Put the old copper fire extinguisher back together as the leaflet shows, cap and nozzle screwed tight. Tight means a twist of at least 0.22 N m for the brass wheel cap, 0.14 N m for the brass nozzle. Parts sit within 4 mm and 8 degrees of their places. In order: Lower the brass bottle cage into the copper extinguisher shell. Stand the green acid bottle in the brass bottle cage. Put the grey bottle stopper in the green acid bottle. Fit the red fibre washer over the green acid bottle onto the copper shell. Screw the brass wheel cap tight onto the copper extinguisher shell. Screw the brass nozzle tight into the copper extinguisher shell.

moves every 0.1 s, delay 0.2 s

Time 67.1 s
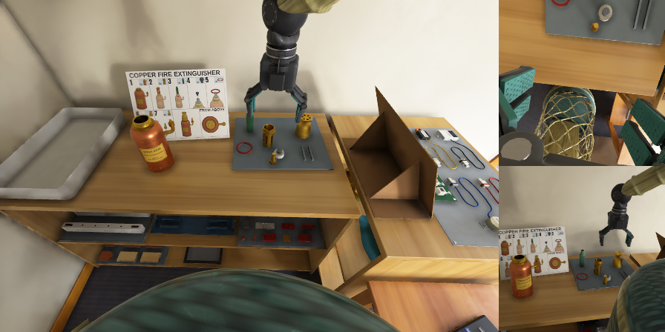C548 R518582370500600500598500480112e581465287

hold
B500500504
B500500515
B500500529
R498500501 B500500543
B500500554
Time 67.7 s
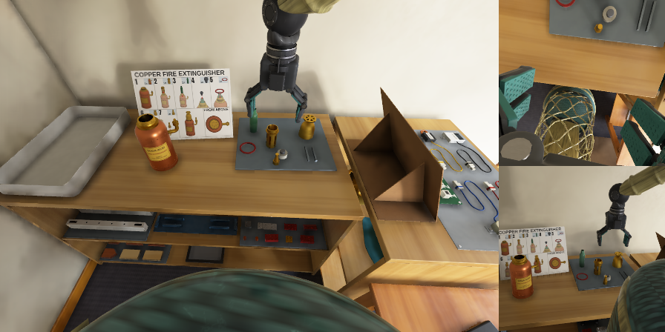C548 R518582370500600500598500480112e582465286

R498500500 B500500563
B500500569
B500500572
R499500500 B500500572
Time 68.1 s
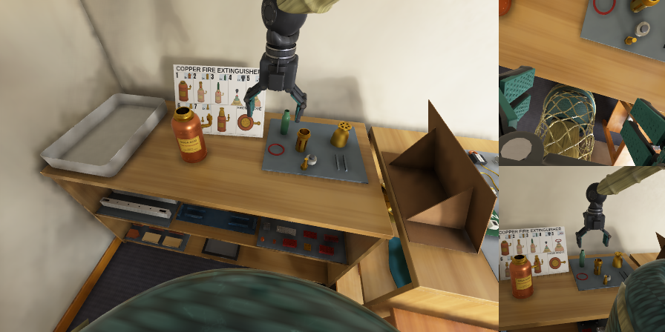C548 R518582370500600500598500480112e583465285

B500500569
B500500562
B500500552
B500500541
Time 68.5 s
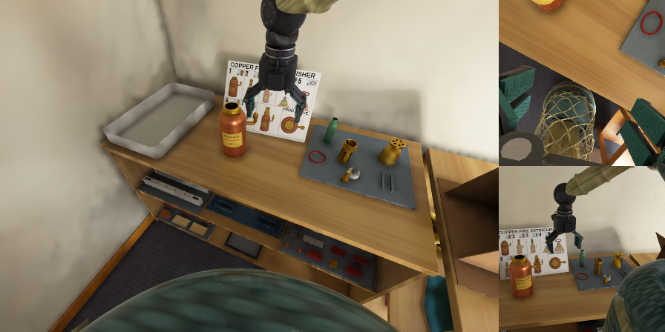C548 R518582370500600500598500480112e582465285

R501499499 B500500528
B500500513
R502500499
hold
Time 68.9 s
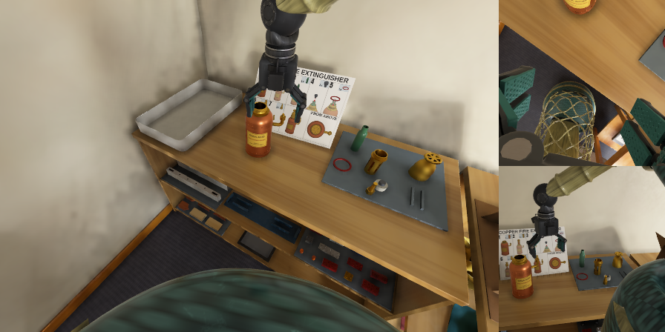C548 R518582370500600500598500480112e581465287

hold
hold
R510504502500500500496
R522508504500500500491
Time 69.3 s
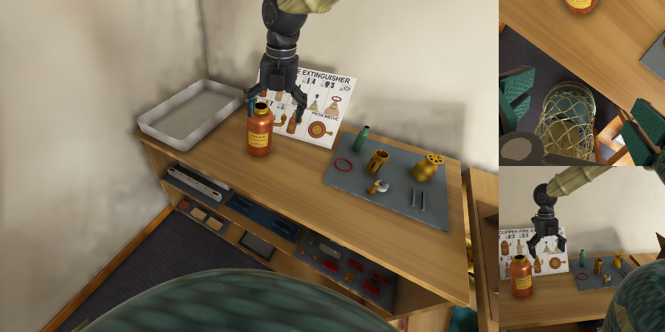C548 R518582370500600500598500480112e581465287

R534514506
R542517507500500500496e526509502
R546519508e529510503
R547519508500500500495e527510502
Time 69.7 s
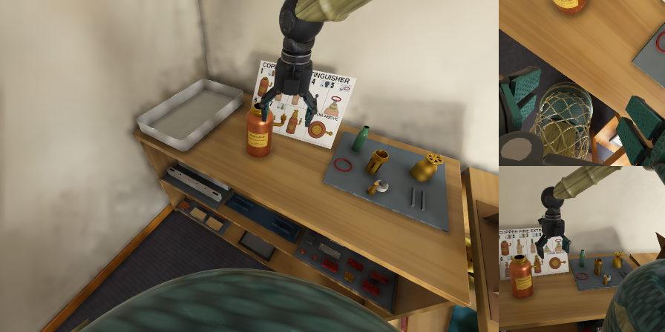C548 R529587372500600500598500480102e586466288

R546519508e526511502
R546519508500500499495e526512502
R547519509e525512502
R546518509500500499495e524512501
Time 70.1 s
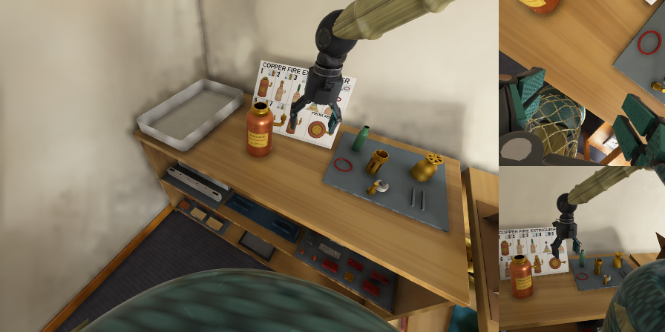C548 R547594375499600500598501481096e599471289

R546518508e525513501
R547519508501500500495
R547519509
R546519509500500499495
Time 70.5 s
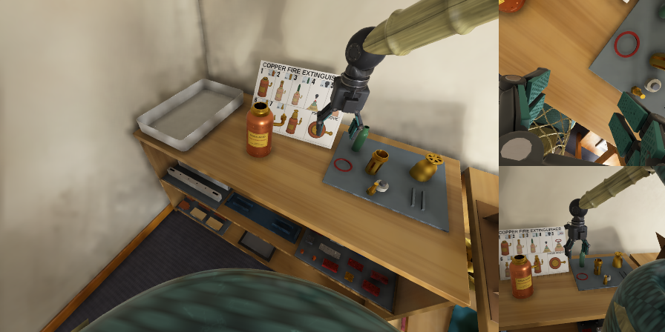C548 R570603379500600500598500481084e611477290

R546519509e523517502
R546519508500500499496
R547519508
R546518508500500500496
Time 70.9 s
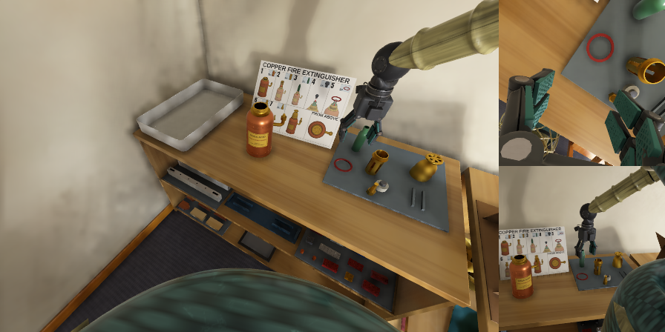C548 R591612383500600500598500481075e622484290

R545518509e523520501
R545519508501501499495e522521501
R541518507
R533514506
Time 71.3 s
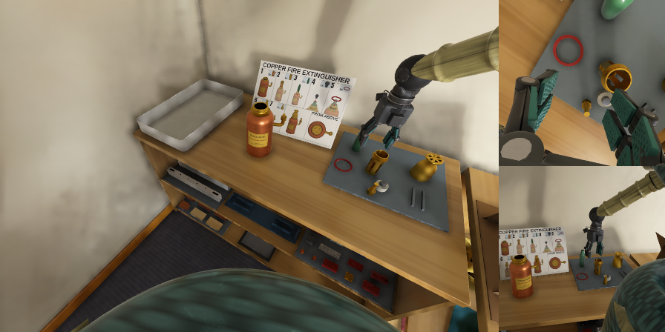C548 R612620387499600499598500481068e632493291

R520510504
R509508502
R503504501
hold
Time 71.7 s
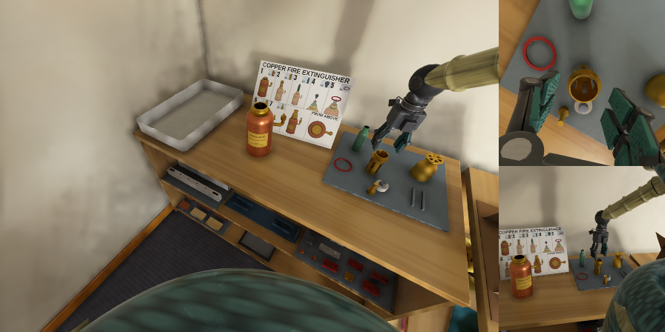C548 R624627389500600500598500480065e638500292

hold
hold
R499500500
hold
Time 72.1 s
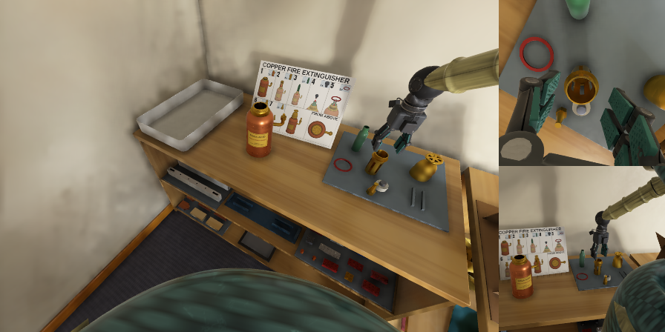C548 R625627389500600500598500480065e638500292

R498500500
hold
hold
hold
R501509500
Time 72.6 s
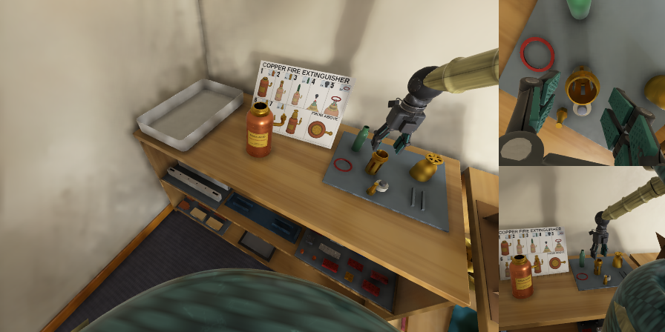C548 R624627389500600500598500480065e638500292

R501518500
R500520500
R500516499e504509505
R500509499e504507502
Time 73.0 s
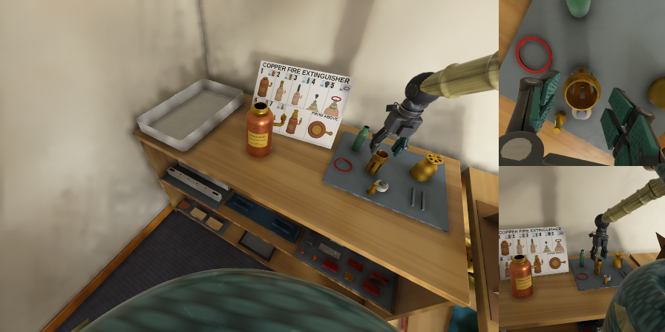C548 R624633389500600500598500480065e638502294

Re501503501
hold
R499499500500500500469
hold
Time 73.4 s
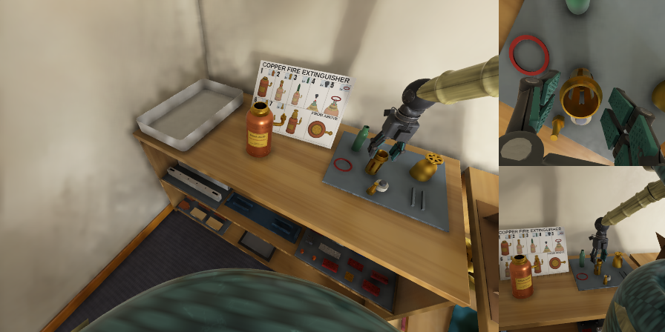C548 R625636389500600500598500480065e639504296

hold
hold
hold
hold
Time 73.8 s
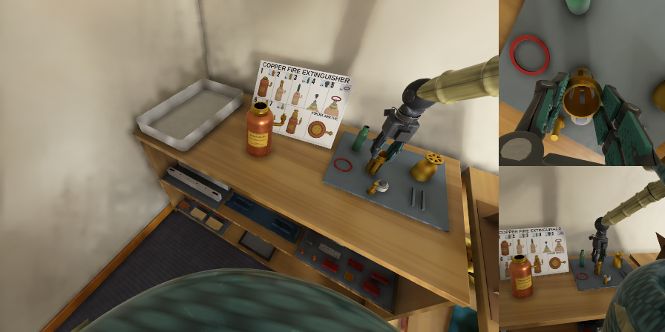C548 R625636389500600500598500480045e639504296

R499489500
R498476501
R491462502
R483455504e491481490
R474455508e487481494
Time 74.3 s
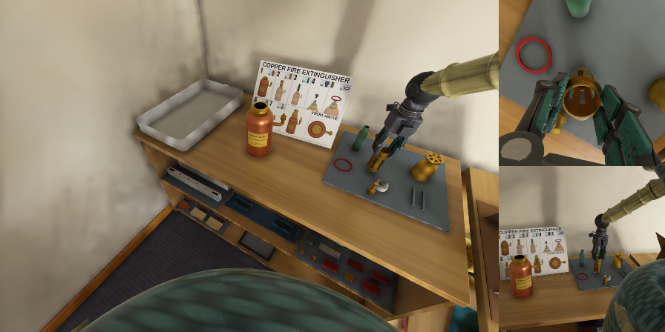C548 R624629389500600500598500480045e638502294

R468460511
R462467512
R459470513
R455475514e476489511
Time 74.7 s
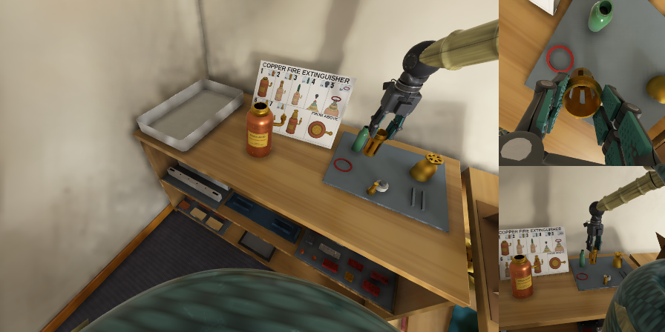C548 R612611393500600500598500480045e632494291

R454479514e476492513
R453482515e474493515
R452482516e472493515
R452482515e471494515
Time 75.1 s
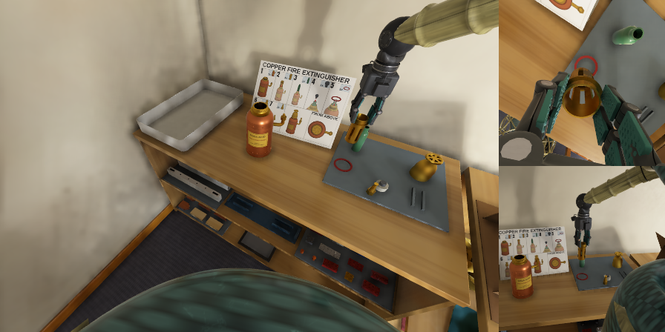C548 R593601399500600500598500480045e621488296

R452482515e472495514
R453482514
R453482515
R452481515
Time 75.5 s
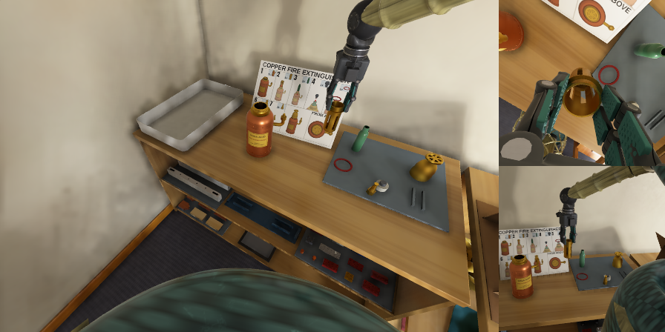C548 R572593406500600500598500480044e608485302

R453481515e471499514
R453482515e472501514
R454483515e470502514
R452483515e468502514
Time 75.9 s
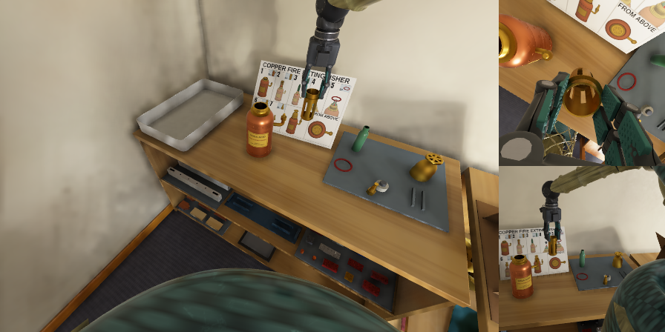C548 R552585413500600500598500480044e595484308

R451483515
R452484515
R454486514
R457490513
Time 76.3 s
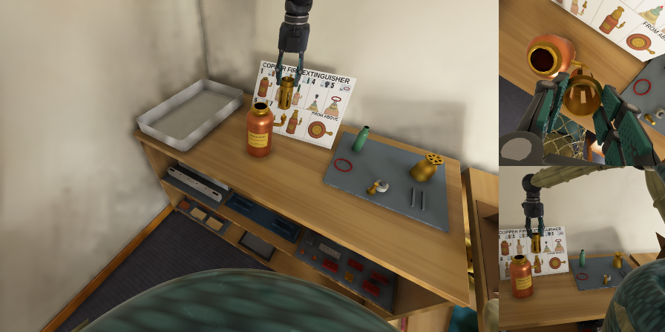C548 R531578419500600500598500480044e580485314

R464496512e476511513
R477503507
R490508503
R497506500
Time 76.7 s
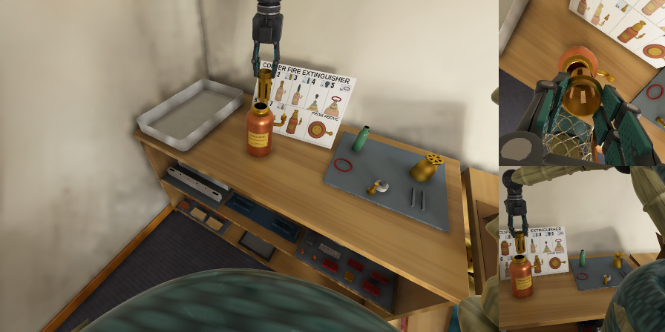C548 R514575425500600500598500480044e567488320

R499502500
hold
hold
hold
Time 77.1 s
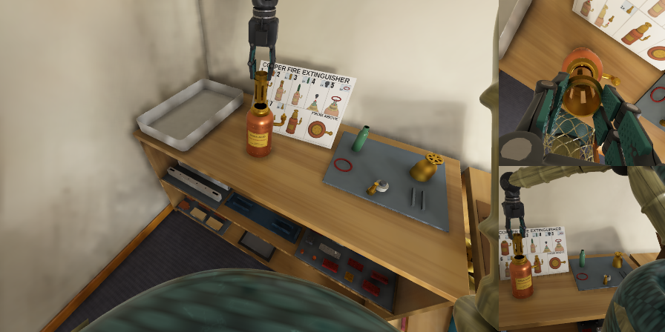C548 R512577425500600500598500480044e565490321

hold
R501498499
R502498499
hold
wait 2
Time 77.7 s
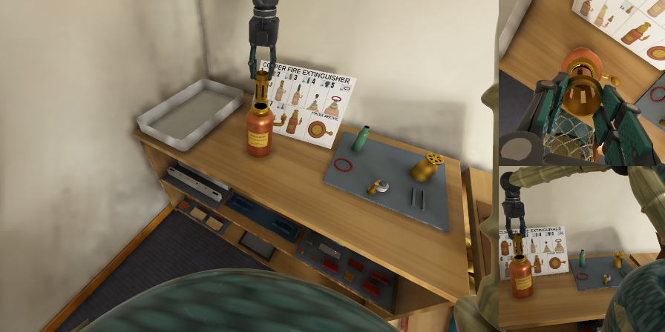C548 R512577425500600500598500480044e565489321

R498507499
R498515499
R499519500
R500520500
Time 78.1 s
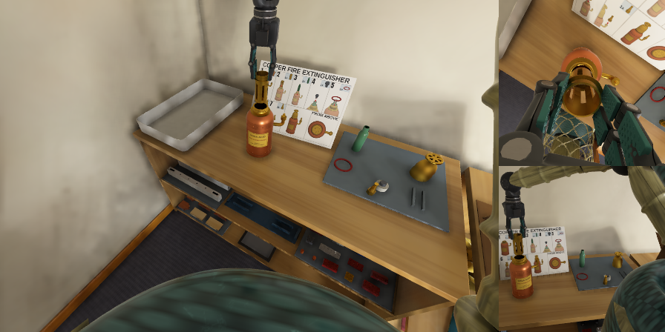C548 R512578425500600500598500480044e565490322

R500526499
R500533499
R500536500e502513511
R500531500
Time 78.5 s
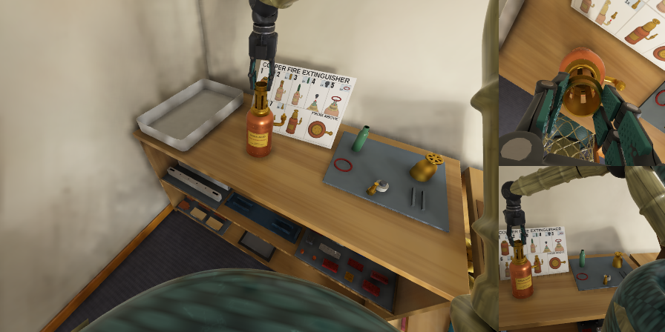C548 R512588425500600500598500480044e564492324

R500522499
R500514499
R499506500
hold
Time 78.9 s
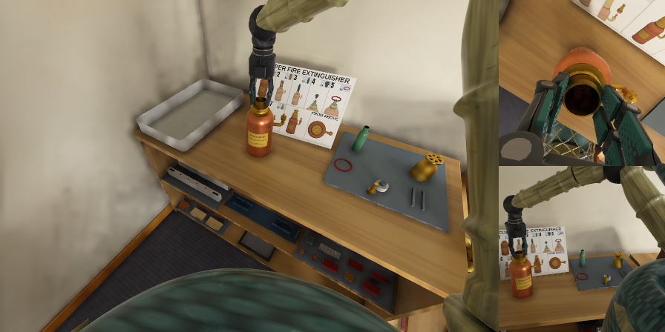C548 R512602425500600500598500480044e564497328

hold
R500501500500499500518
hold
hold
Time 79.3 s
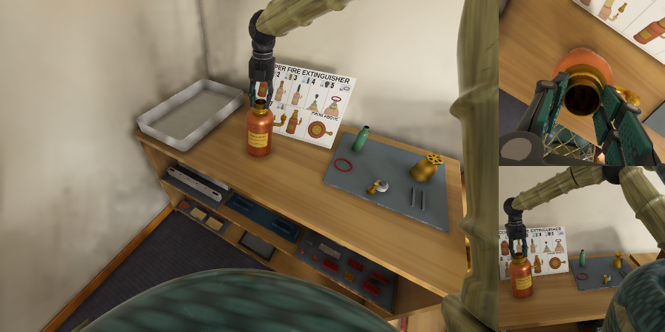C548 R512603425500600500598500480044e564498328

hold
R500497499
R500487500
R503477500500500500497
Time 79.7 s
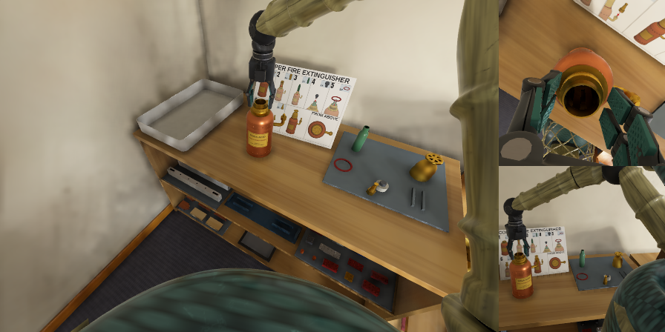C548 R512604425500600500598500481062e564498328

R515472499
R528475499500500500495e521491490
R542485499e529494491
R550497499e533497492
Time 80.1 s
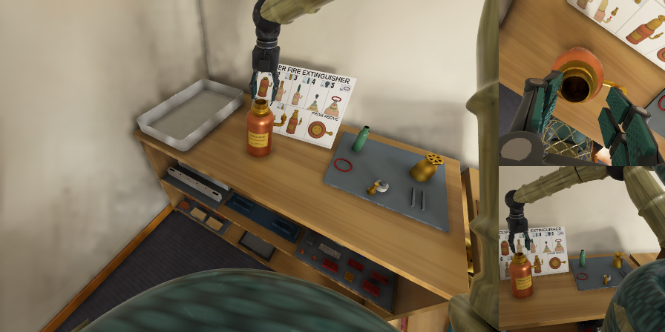C548 R517594425500600501598500481058e566494325

R553506499e534500494
R552511498499500500496e532503495
R552514499e531504495
R551515499e530505495
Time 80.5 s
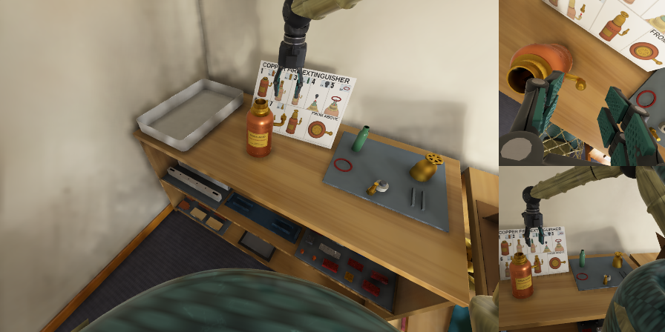C548 R538594424500600500598500481055e580492322

R553515498e531506494
R553514498500501499497e530507493
R552514499e529509494
R551515499500500500500
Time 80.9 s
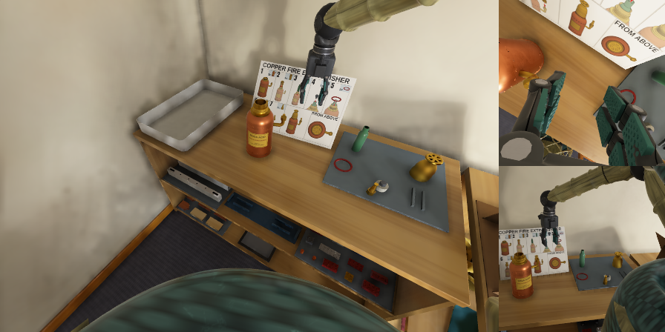C548 R561600424500600500598500481051e594495319

R550516499
R551515498500500500496
R551514498
R551515499e527513494
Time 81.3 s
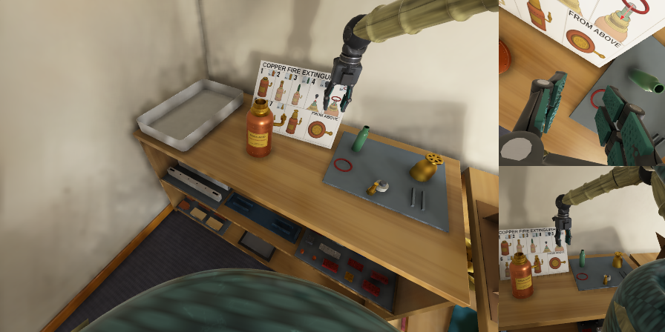C548 R583607423499600500598501480048e606499317

R551516499e527516495
R551517499500500499497e524516495
R545515499e520514496
R536514499e517513497
